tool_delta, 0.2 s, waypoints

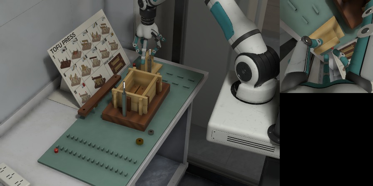R 36 1067 1704, 0 100 0, -88 0 47, 42, tips 0 -29 147, 113 -37 129, 17 23 146, -17 24 147, -110 -35 132. Base. Camera 1960, 0 61 79, 100 0 0

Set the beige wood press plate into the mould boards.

R500501515500500500499t500499500i501499500m500501500r499501500l496499496 B500500500
